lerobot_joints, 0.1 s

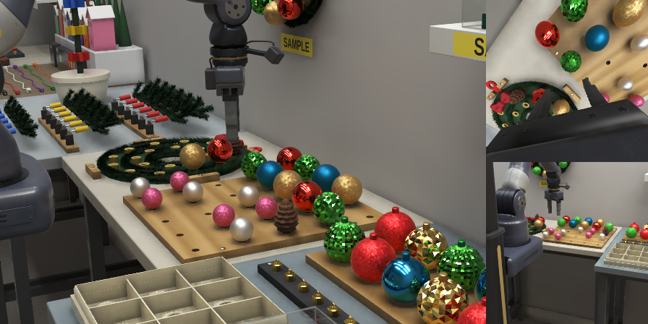R joints 1 38 89 0 53 25, 513 -4 90, 0 0 -100, -43 -90 0, 62. Torso joints 474. Base. Camera -32 -1342 423, 37 89 -26, 92 -40 -4
{"j1.pos": 0.6, "j2.pos": 38.4, "j3.pos": 88.7, "j4.pos": 0.1, "j5.pos": 52.9, "j6.pos": 24.6, "grip.pos": 56, "t1.pos": 473.6, "forward.pos": 0.0, "left.pos": 0.0, "turn_left.pos": 0.0}

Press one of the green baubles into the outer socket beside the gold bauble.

{"j1.pos": 3.4, "j2.pos": 41.0, "j3.pos": 84.8, "j4.pos": 0.1, "j5.pos": 54.3, "j6.pos": 29.9, "grip.pos": 56, "t1.pos": 473.7, "forward.pos": -0.2, "left.pos": 0.0, "turn_left.pos": 0.0}
